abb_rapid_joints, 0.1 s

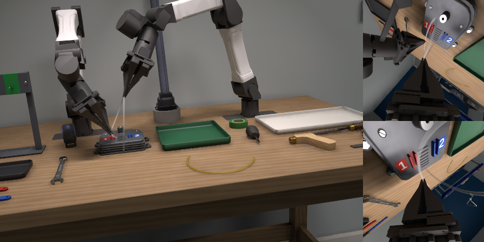R joints 3 -22 143 27 64 15, 301 -200 66, 46 47 -76, -7 87 50, 2. L joints 69 16 86 42 109 72, 247 -144 158, 50 -41 -76, -2 88 -48, 2. Camera 1298 -151 343, -95 15 -26, 17 98 -7
T_ROB_R: MoveAbsJ [3.4,-22.0,142.8,26.6,63.9,14.9], vmax, fine, tool0;
T_ROB_R: g_MoveTo 2.3;
T_ROB_L: MoveAbsJ [69.1,16.1,85.9,41.6,109.0,71.9], vmax, fine, tool0;
T_ROB_L: g_MoveTo 2.0;

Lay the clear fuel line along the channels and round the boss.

T_ROB_R: MoveAbsJ [3.4,-21.8,144.2,24.6,63.9,14.9], vmax, fine, tool0;
T_ROB_R: g_MoveTo 0.0;
T_ROB_L: MoveAbsJ [69.4,16.5,87.3,40.3,109.4,72.3], vmax, fine, tool0;
T_ROB_L: g_MoveTo 0.0;
